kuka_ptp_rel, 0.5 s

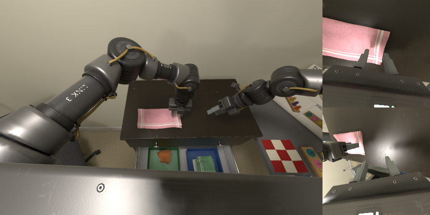R joints 95 56 -119 118 -39 3 -45, 451 -251 512, 7 49 -87, 23 -85 -46, 51. L joints 87 -17 -117 70 -67 5 0, 477 -74 437, 1 5 -100, 1 -100 -5, 42. Torso joints 932. Base. Camera 120 2 1051, 54 2 -84, 4 -100 0

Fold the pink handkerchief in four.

L: PTP_REL {A1 -3.02, A2 -3.72, A3 -2.86, A4 -7.59, A5 0.01, A6 1.82, A7 -2.17}
